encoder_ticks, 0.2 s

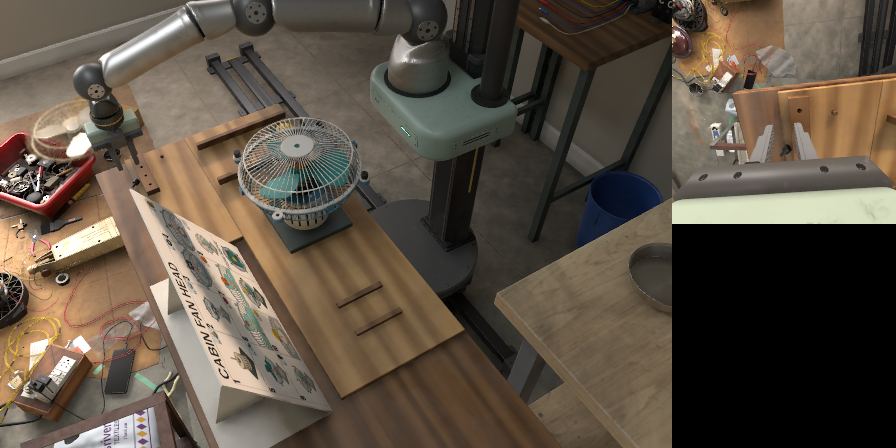R joints 17 73 26 36 -26 74 87, 756 -123 867, 0 0 -100, -100 -2 0, 28. Torso joints 530. Base. Camera 744 1024 1797, -27 -60 -76, -89 45 -4
2246,2883,2345,2457,1753,2893,3039,28,530,0,0,2048

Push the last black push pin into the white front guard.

2246,2881,2361,2465,1736,2891,2892,28,530,0,0,2048
